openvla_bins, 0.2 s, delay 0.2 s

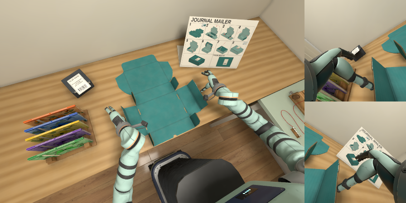R 290 -113 772, -21 -1 98, 4 -100 0, 81, tips 20 -15 102, 18 89 104, 3 90 105. L -173 67 657, -27 1 96, 67 72 18, 81, tips 21 13 102, 18 -89 104, 3 -90 105. Base. Camera 774, 9 -37 -93

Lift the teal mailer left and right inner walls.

139 129 145 128 128 128 255 126 129 129 128 128 128 128 128 128 114 139 139 128 128 128 255 126 127 128 128 128 128 128 128 128 128 128 128
